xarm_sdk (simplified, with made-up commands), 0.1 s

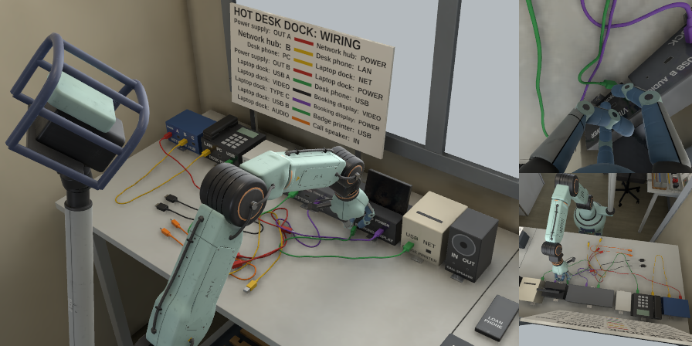R 615 -17 50, 31 8 -95, 92 24 32, 29, tips 0 28 102, 17 9 146, -17 10 146. Base. Camera -501 -759 1179, 59 56 -58, 65 -76 -7
arm.set_servo_cartesian([614.7, -17.2, 49.6, 161.5, 0.0, 104.8])
arm.set_gripper_position(173)
arm.move_thumb(0.0, 28.5, 102.3)
arm.move_index(16.7, 9.4, 146.2)
arm.move_middle(-16.9, 9.9, 146.3)
base.move(0.0, 0.0, 0.0)

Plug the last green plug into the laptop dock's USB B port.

arm.set_servo_cartesian([615.2, -17.1, 49.1, 161.5, 0.0, 105.0])
arm.set_gripper_position(171)
arm.move_thumb(0.0, 28.8, 102.7)
arm.move_index(16.7, 9.2, 146.2)
arm.move_middle(-16.9, 9.7, 146.3)
